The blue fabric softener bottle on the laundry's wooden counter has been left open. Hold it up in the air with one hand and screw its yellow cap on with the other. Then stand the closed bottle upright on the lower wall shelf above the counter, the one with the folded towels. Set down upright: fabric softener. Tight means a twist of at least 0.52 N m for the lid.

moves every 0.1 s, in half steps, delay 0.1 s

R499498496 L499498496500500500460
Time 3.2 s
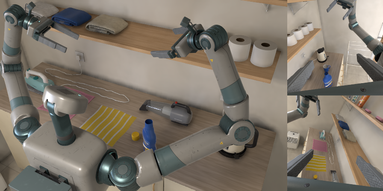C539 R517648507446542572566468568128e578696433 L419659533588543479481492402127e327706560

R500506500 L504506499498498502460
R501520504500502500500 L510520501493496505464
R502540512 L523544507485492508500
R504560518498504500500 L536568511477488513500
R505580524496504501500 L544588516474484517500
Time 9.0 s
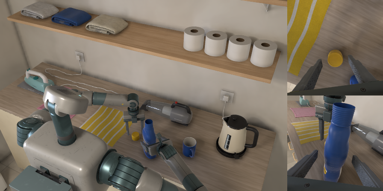C539 R500827543467550580593501537102e558800413 L477848575500600499600500510077e394765565

R483544537e472526536 L498532498
R487530526e481518527 L498522498
R492516513e490508517
L498504498
L498500498
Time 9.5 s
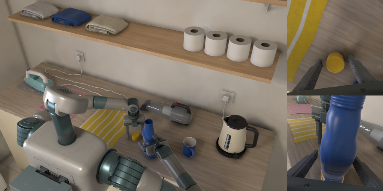C539 R497835549468550580593500537102e554804418 L477854575500600499600500510077e394768563

hold
hold
R498498498500500498460 L498498498500500500460
R498498498500500498460 L498498498500500500460
R498498498500500500460 L498498498500500500460
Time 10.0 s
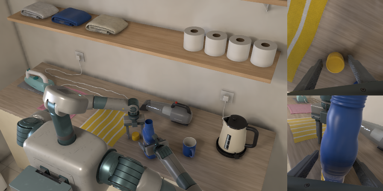C539 R497835549468550580593500537066e554804418 L477854575500600499600500510048e394768563

R498498498500500500460 L498498498500500500460
R498498498500500500490 L498498498500500500490
R498498498500500500490 L498498498500500500490
R498498498500500500490 L498496498500500500490
R498492500500500500490 L494482499
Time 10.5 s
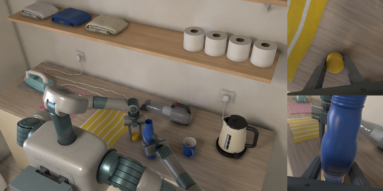C539 R497835549468550580593500537059e554804418 L477854575500600499600500510048e394768563

R496484502 L488464500
R495474507 L480436499500498500500
R493460509 L473412497500492500500
R492452513 L467390498500484500500
R490444513 L465378496500476500500e465438525
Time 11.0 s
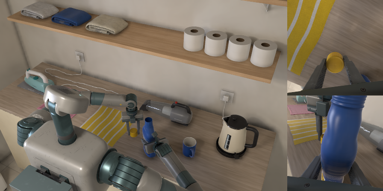C539 R496831551468550580593500537059e555803420 L473841575501600500599500514048e388762567

R488444520 L463372497500470500500
R489446524 L465370496500468502500
R486454528 L467370498498468502500
R484456532 L467370498498468502500
R483462537 L471368498498468500500
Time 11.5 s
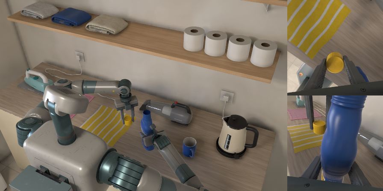C539 R494821558468550580593500537059e554802428 L466811575500600500593500538048e381748571

R483466541 L473368497500468500500
R481474541e489494554 L479366497500468500500
R481478543e487494554 L483366496500468502500e501424506
R479482543e483496553 L492366497500468502500e507402505
R480486545e481498553 L502368498500468502500e514392500
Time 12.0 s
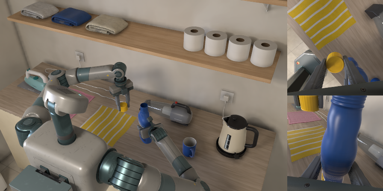C539 R490817568468550580593500537059e551801439 L462782575500600500581500559048e378732573

R480492545e478498551 L520370497500468500500e528382494
R482492545e478498551 L538376495498468500500e545390488
R481492543e478496549 L564390498500468500500e570392479
R481494541e478496545 L586412497500468500500e591414474
R485494536e479496541 L599442499502468500500
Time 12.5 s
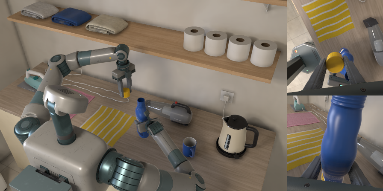C539 R486817577468550580593500537059e546801449 L472761575500600499566501575048e388708570

R488494530e482496535 L596468498502468500500
R489494522e487496528 L578488498502474500500
R492492515e493496521 L556496499502482498500
R493492507e496496515 L528500498502490498500
Re497496508
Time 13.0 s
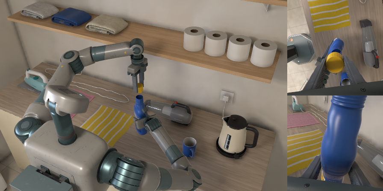C539 R484817582468550580593500537059e544801454 L488757575500600500552500585048e404704566

hold
L498498496
hold
hold
hold
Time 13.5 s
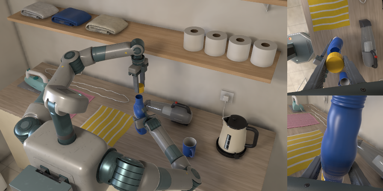C539 R484817582468550580593500537059e543801454 L488757575500600500552500586048e404704566

hold
R499492496 L497498494
hold
hold
hold
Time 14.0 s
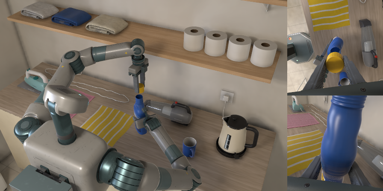C539 R484816582468550580593500537059e544801454 L488757575500600500552500586048e404704566

L496508499
L494520501
L489534506
L487542510
L489548507498500498500
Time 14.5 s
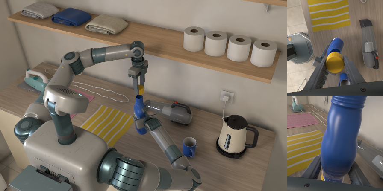C539 R484816582468550580593500537059e544801454 L487762576500600500552500586048e403707567

L492550503
L496542499
L498530496
L498516496
L498506496
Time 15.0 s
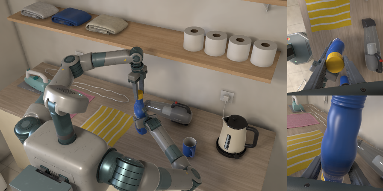C539 R484816582468550580593500537059e544801454 L486771577501600499552500586048e401712568

hold
hold
hold
L498512496
L498526496
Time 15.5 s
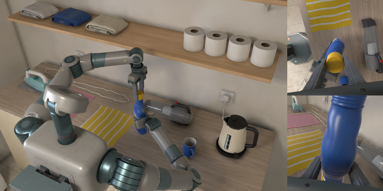C539 R484816582468550580593500537059e544801454 L486772577501600499552500586048e401713568

L498536496
L498532498500504500500
L500520498502524500500
L498508496502550500500
L498502496502584500500
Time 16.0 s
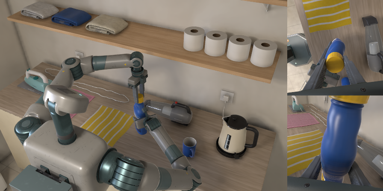C539 R484817582468550580593500537059e543801454 L486778577501600499566500575048e401716569

L498502496500612500500
L498502496500630500500
L498502496502638500500
L498504496502640500500
L498502496502640500500
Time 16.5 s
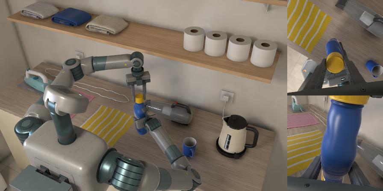C539 R484817582468550580593500537059e543801454 L486778577500600499600500491048e401717569

L498502496500640500500
L498502496500640498500
L498504496500640498500
L498504496500640498500
L498502496500640498500
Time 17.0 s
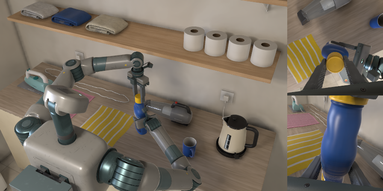C539 R484817582468550580593500537059e543801454 L486778577500600499544499410048e402719569

L498502496500640498500
L498502496500640498500
L498504496500640498500
L498504496500640498500
L498504496500640498500
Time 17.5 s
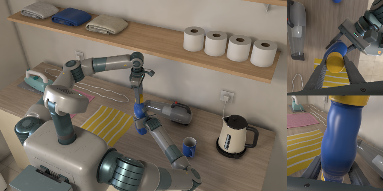C539 R484817582468550580593500537059e543801454 L486778577500600500446500416048e401720569

L499504496500640498500
L499504496500636500500
L499504496500620500500
L499502496500600500500
L498502496500576498500
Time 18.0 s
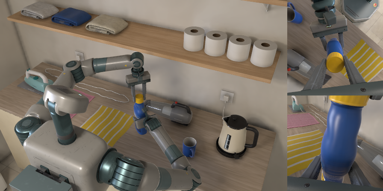C539 R484817582468550580593501537059e543801454 L486778577500600500402500482048e402721569

L498502496500558498500
L498502496500546500500
L498502496500538500500
L499502496500532500500
L498502496500528500500
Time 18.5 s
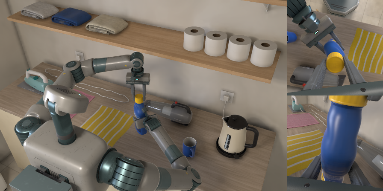C539 R484817582468550580593500536059e543801454 L486778577500600500401500516048e402721569

L498502496500526500500
L498502496500526500500
L497502494500528500500
L497502494500528500500
L497502494500524500500
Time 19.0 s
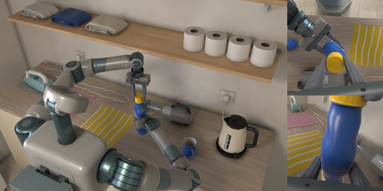C539 R484817582469550581594500535059e543802454 L486778577500600500405500533048e402721569

L498502496498518500500
L498502496498514500500
L498502496500514500500
R499494496500500500500 L498498496500500500500
hold
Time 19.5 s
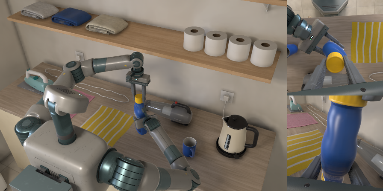C539 R484817583470550581594500535059e542802454 L486778577501600500408501539048e402721569

hold
hold
hold
L498498496500498500540
L498498496500498500540
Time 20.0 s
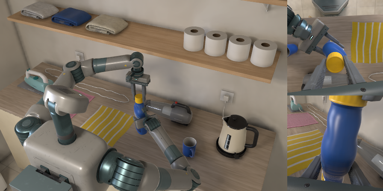C539 R484817582469551581594500535059e543802454 L486778577501600500407501538060e401721569

L498498498500500500529
L498496498500500500500
R498494496
L498484496
L499466496
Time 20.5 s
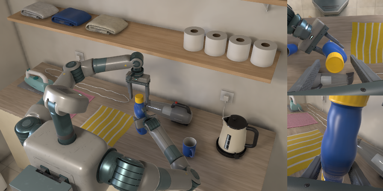C539 R484817582470551581594500535059e543802454 L486778577500600499407501538089e402721569

L498438496
L496412497
L468408500500496500500e482444498
L434416505500492500500e446438505
L396442509500480500500e405450512
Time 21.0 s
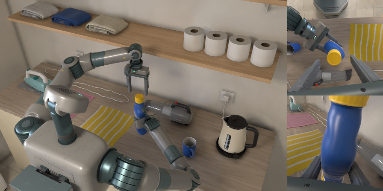C539 R485817582470551581594501535059e542802454 L482762578501600500407501536089e398711569

L373464513500468500500
R498482498 L363482516500460498500
R498462498 L363490516502456498500
R500432500502502500500 L365496516503454494500
R502404498 L367500515507454489500
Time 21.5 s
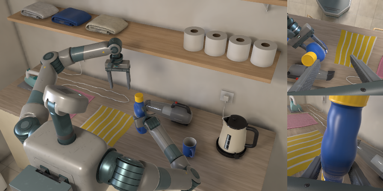C539 R484812583470551581594500535059e543800455 L455758581503600501400503509089e370708571

R504380499502504500500 L367506517508454485500
R502364500502504500500e519444550 L367512517508456483500
R502356500500506500500e517436556 L369518517508456483500
R502354500500506500500e516430560 L371524517508456483500
R504352499502506500500e512428561 L381524515506456481500
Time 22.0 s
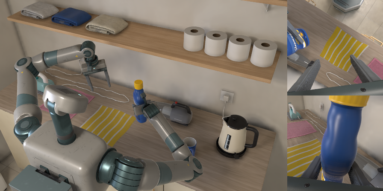C539 R485786583473551582595500531059e547789465 L427761586514599511404516476089e336714566

R506352501502506500500e510424561 L391522514505456479500
R506352501502508500500e508420561 L415516511503456477500
R506352499502508502500e506414560 L438512506503456477500
R506352499502508502500 L466504504501456478500
R506352499502506502500 L486500502501458476500
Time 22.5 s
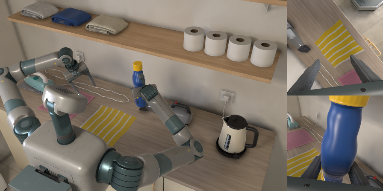C539 R486756584477551583597500526059e548772478 L409765589525595520421532448089e312720554

R508352499502506500500 L500496500501458476500
R506354499502506500500 L504496499501458474500
R504354498502508500500 L506494499499460474500
R504354498502508500500 L504494499498460472500
R506352499502506500500 L504494498496460470500
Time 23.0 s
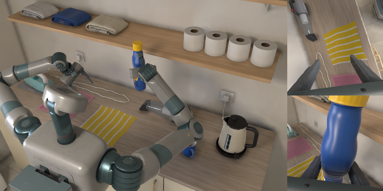C539 R487726585481551584598500521059e547750489 L409765590535589529448544427089e305723549

R509354505502506500500 L504494498496460470500
R516356514502506500500 L506494497496462468500
R522360527502508500500 L506494499494464469500
R534374546502508500500 L504492499494464469500
R545388567502508502500 L504492499492464467500
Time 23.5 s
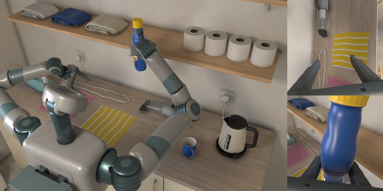C539 R491694592486551585599500516059e543725496 L410764590546580538485549414089e299725543

R557418585502508502500 L504494499492464467500
R565446600502508500500 L504494499491466465500
R573476610504508499500e457468524 L504494498489468465500
R574496615504508499500 L504492499489468465500
R571510610 L504492498489468465500
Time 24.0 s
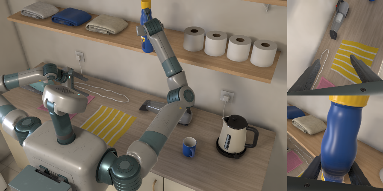C539 R505687615490550586599501512059e534713500 L411763591555570545520542411089e293727537

R566512602502508500500 L504492498489468463500
R557510583 L504492498487470461500
R547508567502506500500 L503490496487472461500
R536508548 L503492496488478467500
R526514533502504500500 L503494496491484477500
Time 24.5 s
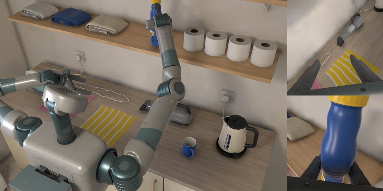C539 R514690632492550586600501508059e524705504 L411762592562560551545526415089e289728532

R518512518 L501496496494490487500
L501496496
hold
hold
hold
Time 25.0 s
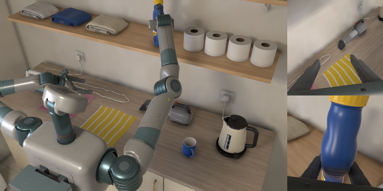C539 R517692635493550586600501507059e522705505 L411762592563558552550521416089e288729531

hold
hold
R501494490 L501496496
L503496496
hold
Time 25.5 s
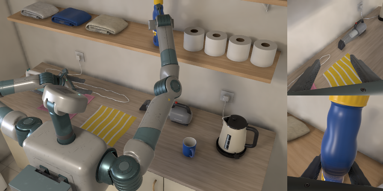C539 R516692635493550586600501507059e522705505 L411762592563558552550521416089e288729531

hold
hold
hold
R501496490
R501500490
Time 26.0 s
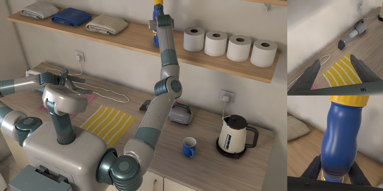C539 R517692635493550586600501507059e522705505 L412762592563558552550521416089e288729531

R501506492
R501508492
R499508492
R499506492
R499508492
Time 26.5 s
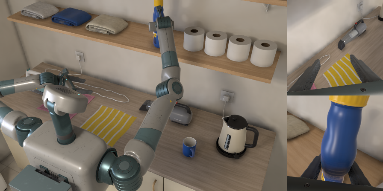C539 R517695635494550586600501507059e524708505 L412762592563558552550521416089e288729531

R501508492
R501512494500500500500
R501494494
hold
hold
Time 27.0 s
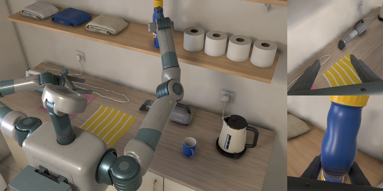C539 R516695634494549587600500507059e524709505 L412762591563558552550521416089e288729531

hold
hold
hold
R501498496500500500540
R501498496500500500540
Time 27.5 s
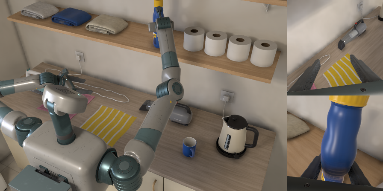C539 R517695635494550587600500507068e524708505 L412762592563558552550521416089e288729531

R501500494500500500540
R499502494500500500511
R501502496
hold
R501498490
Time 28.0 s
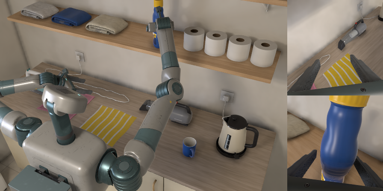C539 R517695635494550587600500507109e524708505 L412762592563558552550521416089e288729531

R501494478
R503492459
R507492445
R509490426
R509490412
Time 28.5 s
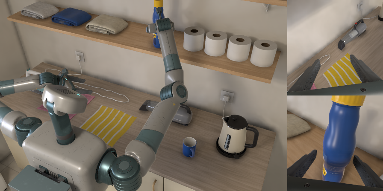C539 R517694627494549587600500507109e532713502 L412762591563558552550521416089e288729531

R507488398
R508486388
R507486386
R508486392e553520461
R506488404e540518469
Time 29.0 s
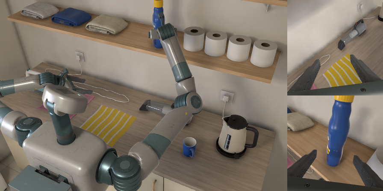C539 R519691605494549587600500507109e546719492 L412762591563558552550521416089e288729531

R506490421
R504492437
R504494453
R502494467
R501496480
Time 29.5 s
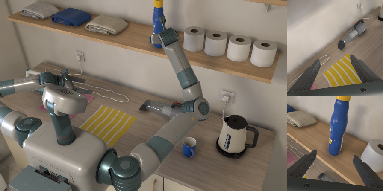C539 R520690593494549587600500507109e552721487 L412762592563558552550521416089e288729531

hold
hold
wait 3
R502498498
hold
hold
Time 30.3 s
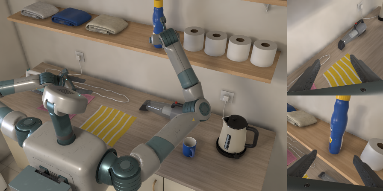C539 R520690592494550587600500507109e552721487 L412762591563558552550521416089e288729531

R502498498
hold
hold
hold
hold
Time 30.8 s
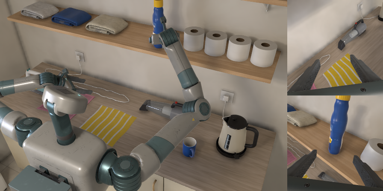C539 R520690592494550587600500507109e552721487 L412762591563558552550521416089e288729531

hold
hold
hold
hold
hold
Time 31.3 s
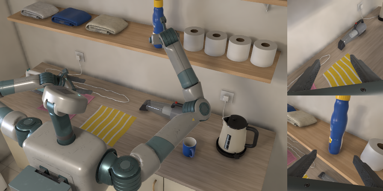C539 R520690592494550587600500507109e552721487 L412762591563558552550521416089e288729531

done
